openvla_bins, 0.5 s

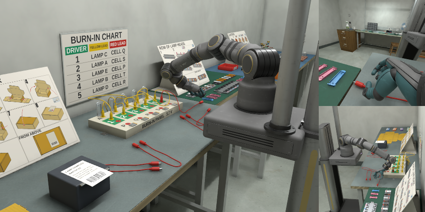R 201 -49 1574, 38 58 72, 78 21 -59, 11, tips 14 23 91, 15 57 91, 5 37 62. Base. Camera 499, 2 -95 -32

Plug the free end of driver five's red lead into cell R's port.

131 131 134 128 128 128 35 128 128 128 128 128 128 128 128 128 128 128 128
